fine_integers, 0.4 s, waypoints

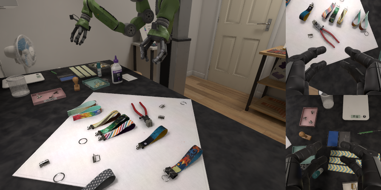R 547 -120 234, 51 23 -83, 31 -95 -8, 39, tips 18 -32 146, 18 23 145, -18 23 145, -18 -23 145. L 274 413 217, 44 21 -87, 60 -79 11, 39, tips 18 32 146, 18 -23 145, -18 -23 145, -18 23 145. Base. Camera 614 1072 414, -37 -81 -46, -91 41 0
54675,-12024,23445,-28238,-4189,-8431,3853,1842,-3185,14600,1842,2269,14525,-1842,2268,14525,-1842,-2309,14526,27435,41263,21657,-28174,-9918,-7665,3901,1842,3182,14593,1842,-2320,14509,-1842,-2319,14509,-1842,2322,14509,0,0,0

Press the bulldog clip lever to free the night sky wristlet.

54606,-12121,23462,-28238,-4189,-8428,4143,1842,-2903,14660,1842,2875,14654,-1842,2875,14654,-1842,-2910,14652,27362,41176,21713,-28170,-9917,-7666,4147,1842,2856,14656,1842,-2893,14633,-1842,-2892,14633,-1842,2895,14634,209,1686,703
